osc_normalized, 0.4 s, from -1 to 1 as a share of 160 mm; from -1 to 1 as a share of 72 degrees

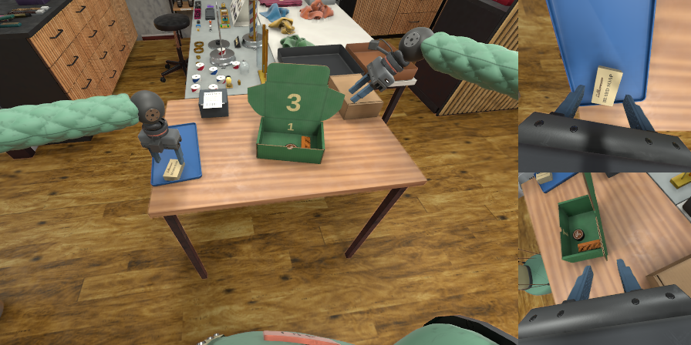R 843 -389 201, 12 58 -80, 98 -20 0, 44. L 713 250 68, 0 0 -100, -17 -99 0, 70. Head -5 50. Camera 140 -8 667, 63 -5 -77, -8 -100 0

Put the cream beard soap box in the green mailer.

[0.001, -0.003, -0.002, 0.000, 0.000, 0.000, 0.20, -0.018, -0.021, -0.224, 0.001, 0.002, 0.005, -0.12, 0.000, 0.000]
